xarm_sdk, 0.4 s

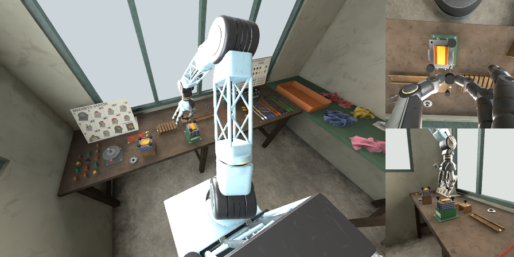R 697 -95 209, -1 0 -100, 5 100 0, 19, tips 0 -22 175, 30 95 176, 0 20 177, -30 106 172. Camera 11 171 925, 59 -27 -76, -42 -91 0
arm.set_servo_cartesian([697.4, -95.1, 208.7, 179.9, -0.3, 177.2])
arm.set_gripper_position(105)
arm.move_thumb(0.0, -22.4, 175.4)
arm.move_index(30.3, 94.9, 176.4)
arm.move_middle(0.0, 19.7, 177.4)
arm.move_ring(-30.3, 105.7, 171.8)

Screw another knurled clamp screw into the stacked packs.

arm.set_servo_cartesian([697.6, -92.8, 201.3, 179.9, -0.3, 177.2])
arm.set_gripper_position(23)
arm.move_thumb(0.0, -12.9, 172.4)
arm.move_index(30.3, 94.6, 176.6)
arm.move_middle(0.0, 4.9, 171.8)
arm.move_ring(-30.3, 108.3, 170.0)
